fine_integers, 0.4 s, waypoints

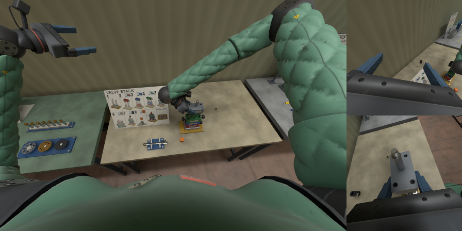R 579 -107 239, 12 -73 -68, -99 -17 0, 54. L 637 373 598, 80 -52 -30, -60 -72 -34, 110. Base. Head 1 55. Camera 136 5 808, 56 1 -83, 2 -100 0
57944,-10655,23910,18962,-15986,8292,5390,63712,37265,59796,21673,-11041,17804,11000,0,0,0,156,9623

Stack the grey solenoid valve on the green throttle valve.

57931,-10912,23406,18609,-16183,8302,4391,63601,37375,59815,21669,-11049,17821,11000,2,-5,-6,153,9622
